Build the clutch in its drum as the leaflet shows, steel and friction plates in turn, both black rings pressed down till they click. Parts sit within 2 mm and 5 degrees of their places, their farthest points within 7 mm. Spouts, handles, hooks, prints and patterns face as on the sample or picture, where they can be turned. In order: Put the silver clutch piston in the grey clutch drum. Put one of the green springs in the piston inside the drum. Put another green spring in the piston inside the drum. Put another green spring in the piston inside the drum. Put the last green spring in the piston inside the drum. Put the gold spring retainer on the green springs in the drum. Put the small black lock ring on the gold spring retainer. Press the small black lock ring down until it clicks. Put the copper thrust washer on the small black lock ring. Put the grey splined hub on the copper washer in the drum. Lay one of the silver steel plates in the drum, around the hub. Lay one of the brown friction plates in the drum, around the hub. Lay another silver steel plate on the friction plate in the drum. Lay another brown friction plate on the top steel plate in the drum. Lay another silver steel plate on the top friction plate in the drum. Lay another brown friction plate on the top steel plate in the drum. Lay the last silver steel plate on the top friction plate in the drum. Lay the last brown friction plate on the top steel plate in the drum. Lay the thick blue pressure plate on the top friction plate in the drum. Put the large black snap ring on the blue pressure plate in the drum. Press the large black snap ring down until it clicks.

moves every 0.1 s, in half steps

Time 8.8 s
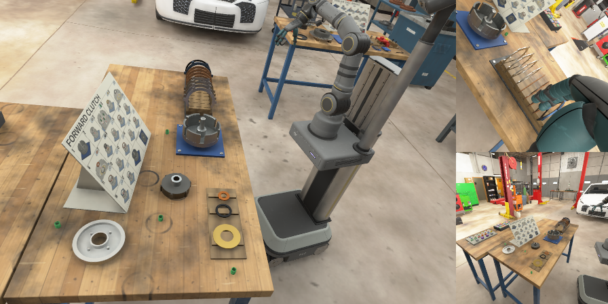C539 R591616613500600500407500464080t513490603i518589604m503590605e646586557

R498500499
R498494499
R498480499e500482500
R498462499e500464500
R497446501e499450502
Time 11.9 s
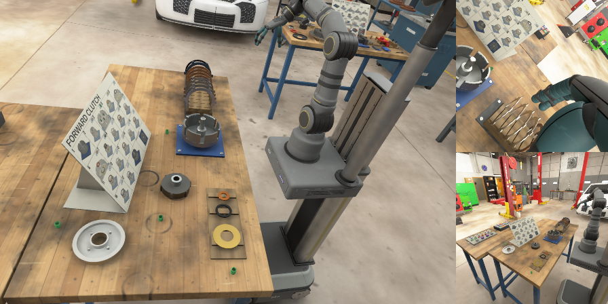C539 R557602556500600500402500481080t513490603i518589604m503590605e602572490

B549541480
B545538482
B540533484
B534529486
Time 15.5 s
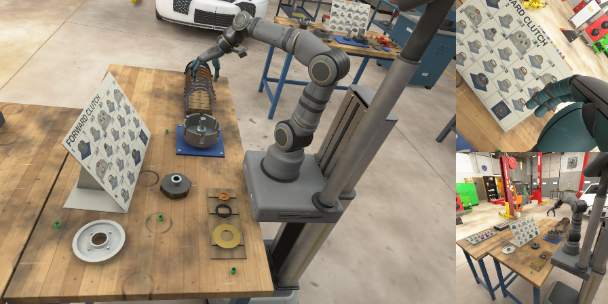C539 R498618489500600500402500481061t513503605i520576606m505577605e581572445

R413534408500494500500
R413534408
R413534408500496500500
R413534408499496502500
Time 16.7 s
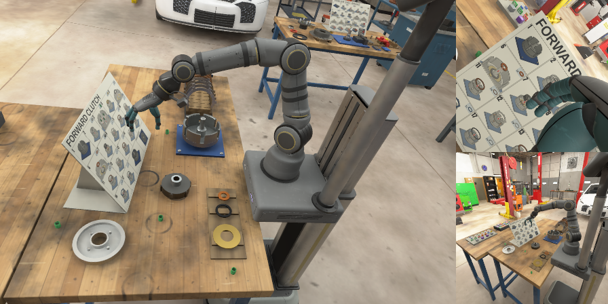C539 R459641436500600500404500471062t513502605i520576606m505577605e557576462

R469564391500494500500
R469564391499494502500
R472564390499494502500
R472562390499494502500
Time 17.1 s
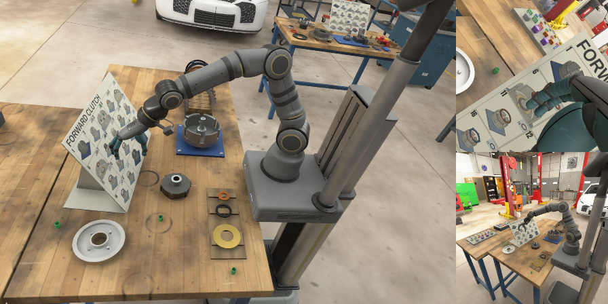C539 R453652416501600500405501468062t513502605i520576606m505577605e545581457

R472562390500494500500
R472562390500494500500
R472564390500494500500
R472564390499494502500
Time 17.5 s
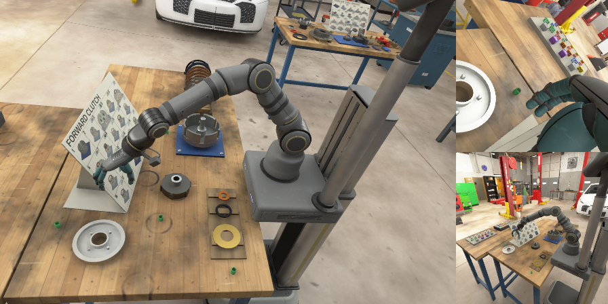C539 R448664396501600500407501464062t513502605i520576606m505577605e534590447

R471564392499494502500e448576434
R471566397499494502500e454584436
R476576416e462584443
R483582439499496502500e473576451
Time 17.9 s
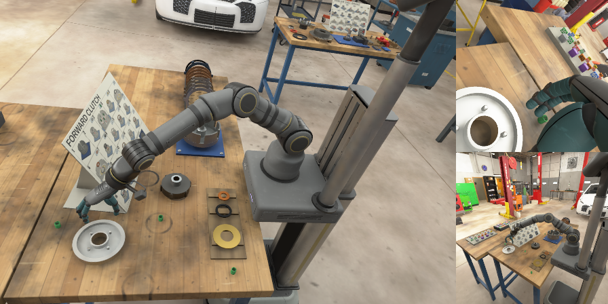C539 R443676377501600500408501461062t513502605i520576606m505577605e525605435

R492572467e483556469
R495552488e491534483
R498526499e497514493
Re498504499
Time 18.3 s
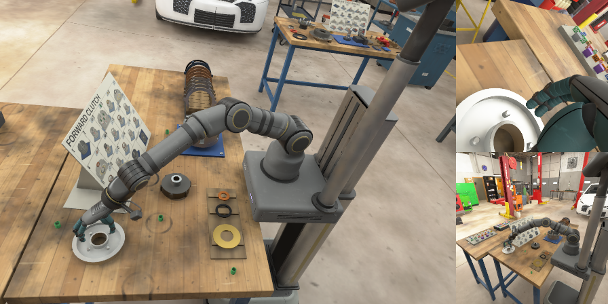C539 R442687373500600500408500460062t513502605i520576606m505577605e523612431

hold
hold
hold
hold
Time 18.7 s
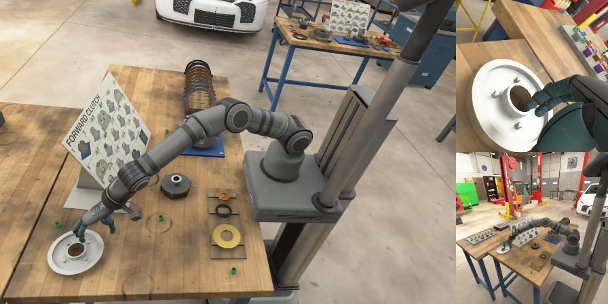C539 R442687373500600500408500460062t513502605i520576606m505577605e523613431

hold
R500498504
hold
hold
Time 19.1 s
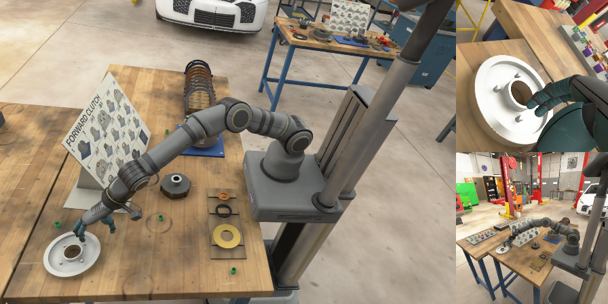C539 R442687373500600500408500460062t513502605i520576606m505577605e523612431

R499498502
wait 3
R501488503
R501476503
R501452503
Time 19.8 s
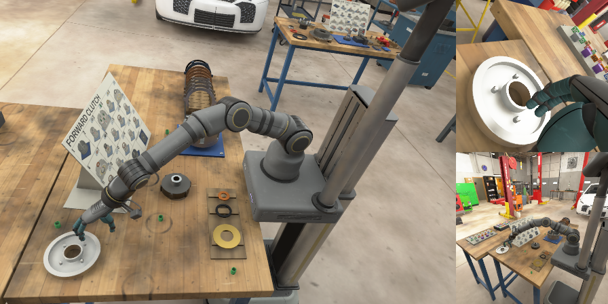C539 R441685373500600500408500460062t513502605i520576606m505577605e523612432

R500434500
R500420500
R499420502
R501434503
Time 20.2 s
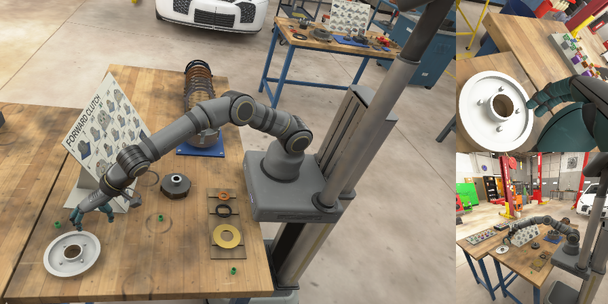C539 R441673373500600500408500460062t513502605i520576606m505577605e525607433

R501456503
R501478503
R499490502
hold
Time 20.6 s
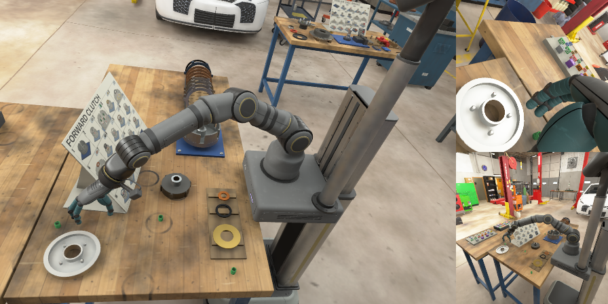C539 R442667373500600500408500460062t513502605i520576606m505577605e526605434

hold
hold
B496500500
B483499500
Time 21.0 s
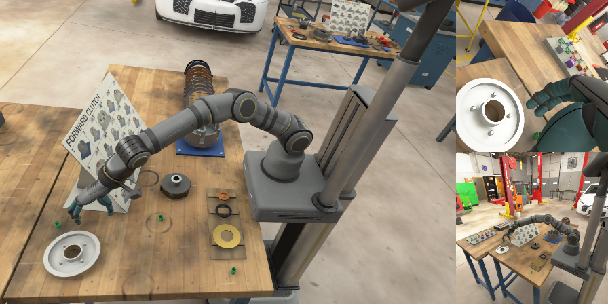C539 R442667373500600500408500460062t513502605i520576606m505577605e526605434

B467497500
B457496500
B458496500
B468497500
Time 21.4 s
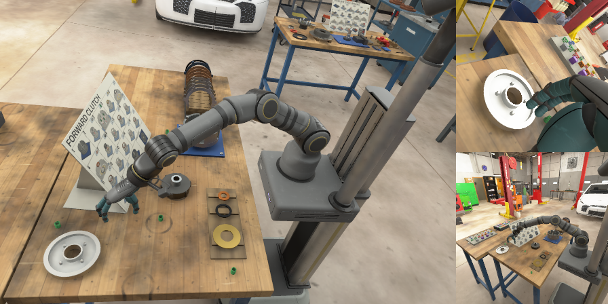C539 R459666377500600500408500460062t513502605i520576606m505577605e541605437

B484500500
B495507500
B497519500
B493532500
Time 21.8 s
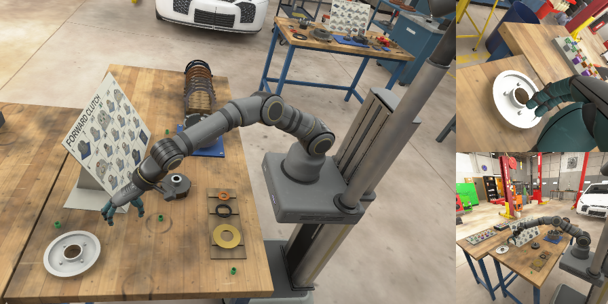C539 R462667373500600500408500460062t513502605i520576606m505577605e546605434

B489545500
B486554499
B484560499
B483563499
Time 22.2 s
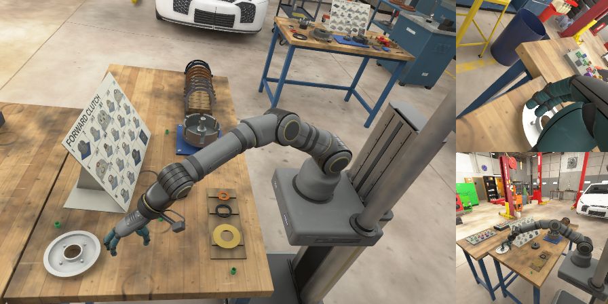C539 R470667351500600500408500460062t513502605i520576606m505577605e553605414

B484562500
B485557500
B487549500
B490539500
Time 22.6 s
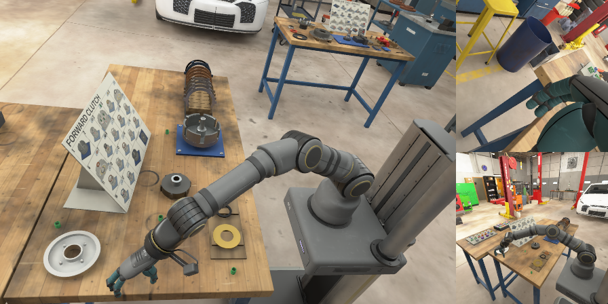C539 R479667329500600500408500460062t513502605i520576606m505577605e562605391

B493527500
B497514500
B499507500
B501510500
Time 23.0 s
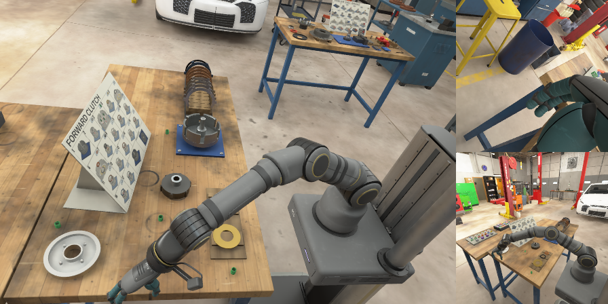C539 R480667324500600500408500460062t513502605i520576606m505577605e565605384

B501521500
B501532500
B501542500
B501550500
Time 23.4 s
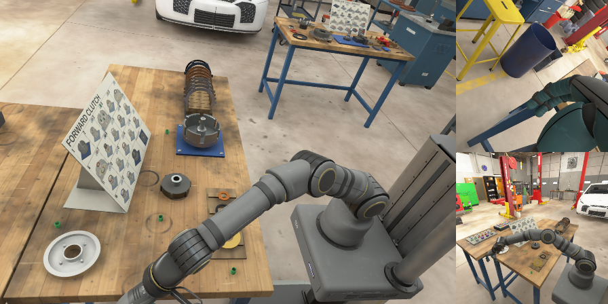C539 R482667310500600500408500460062t513502605i520576606m505577605e566605372

B502557500
B502563500
B502567500
B502571500
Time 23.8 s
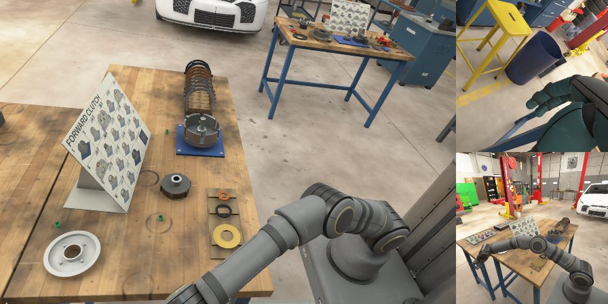C539 R484667283500600500408500460062t513502605i520576606m505577605e567605347

B502572500
B502573500
B502571501
B502569501
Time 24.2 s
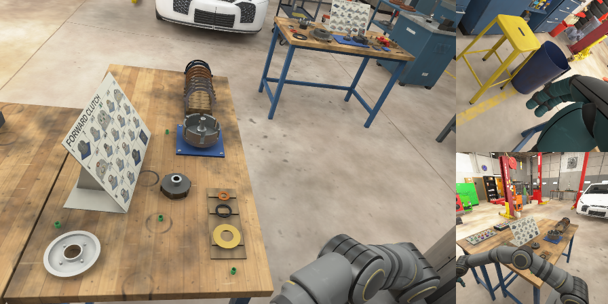C539 R486667253500600500408500460062t513502605i520576606m505577605e570605317

B502564500
B501559500
B501552500
B501544500
